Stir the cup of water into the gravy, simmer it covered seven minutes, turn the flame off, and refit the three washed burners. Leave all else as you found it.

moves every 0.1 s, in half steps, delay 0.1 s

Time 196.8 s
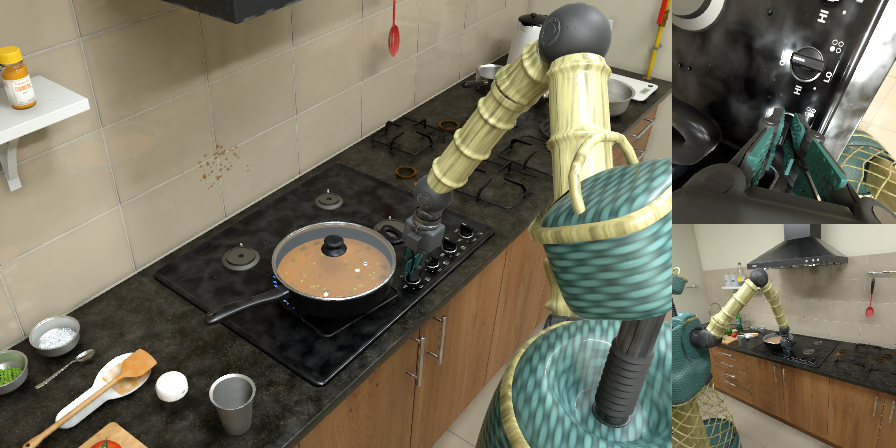C535 R544764571488599506575513435012e598603527

hold
hold
hold
hold
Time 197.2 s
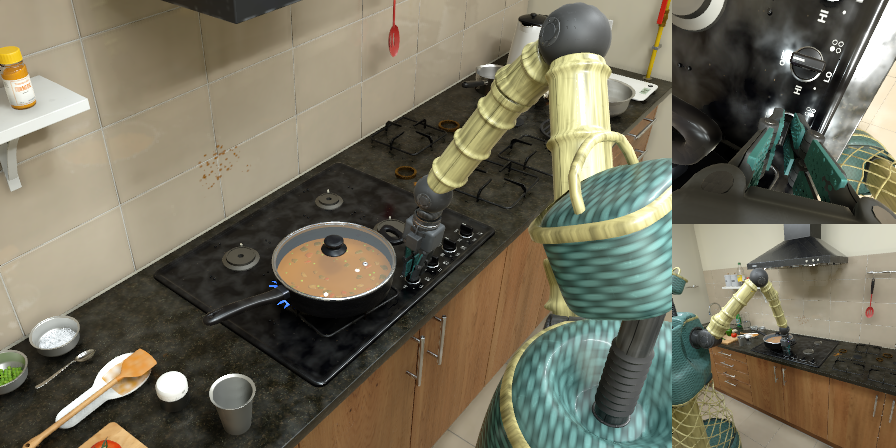C535 R544764571488599506575513435012e598603527

hold
hold
hold
hold
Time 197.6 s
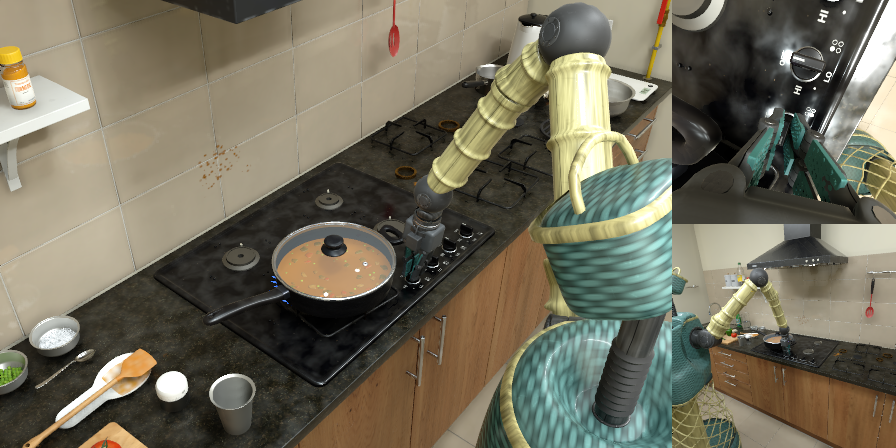C535 R544764571488599506575513435012e597603527

hold
hold
hold
hold
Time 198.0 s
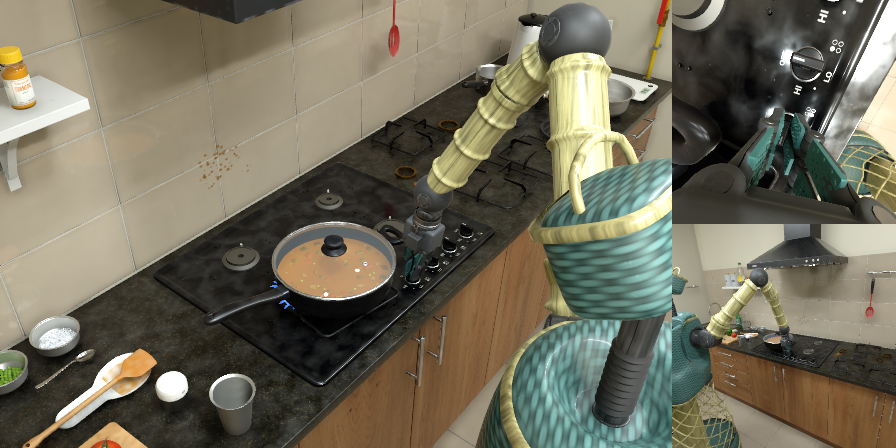C535 R544764571488599506575513435012e597603527

hold
hold
hold
hold
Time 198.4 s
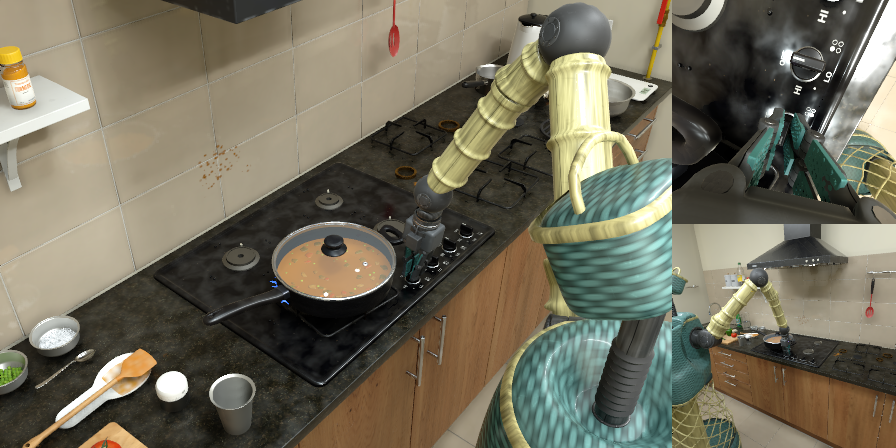C535 R544764571488599506575513435012e597603527

hold
hold
hold
hold
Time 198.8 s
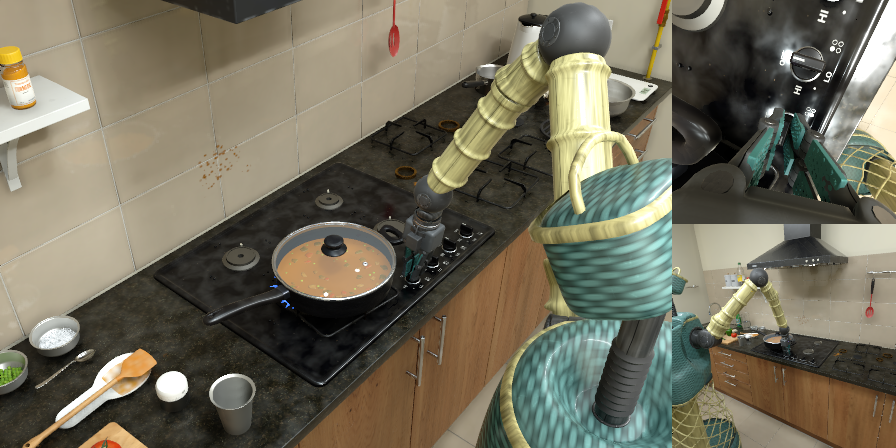C535 R544764571488599506575513435012e597603527

hold
hold
hold
hold
